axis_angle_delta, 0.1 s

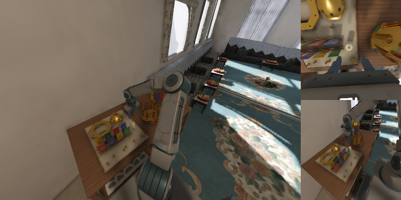R 496 -166 190, -1 -1 -100, 0 -100 1, 60. Base. Camera -13 121 796, 58 -54 -61, -68 -74 1

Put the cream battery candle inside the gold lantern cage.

position: 0.9 0.5 -3.7; rotation: 0.11 -0.96 0.27 0.3
